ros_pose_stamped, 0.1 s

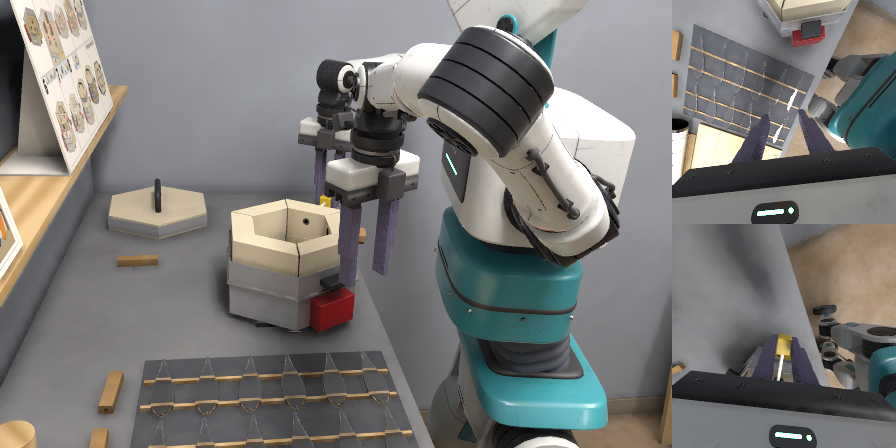R 334 -315 1001, 0 2 -100, -94 34 0, 23. L 278 140 1077, 0 0 -100, -77 -64 0, 53. Base. Camera 342 937 1493, -2 -92 -40, -100 -1 7
right_pose: {position: {x: 0.3344, y: -0.3148, z: 1.0010}, orientation: {x: -0.576, y: 0.817, z: 0.006, w: 0.005}}
right_gripper: {position: 0.0235}
left_pose: {position: {x: 0.2782, y: 0.1404, z: 1.0772}, orientation: {x: 0.907, y: -0.422, z: 0.000, w: 0.002}}
left_gripper: {position: 0.0526}
base: {forward: 0.0000, left: 0.0000, turn_left: 0.000}

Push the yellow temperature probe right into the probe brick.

right_pose: {position: {x: 0.3371, y: -0.3051, z: 1.0010}, orientation: {x: -0.576, y: 0.817, z: 0.007, w: 0.006}}
right_gripper: {position: 0.0217}
base: {forward: -0.0002, left: 0.0000, turn_left: 0.000}
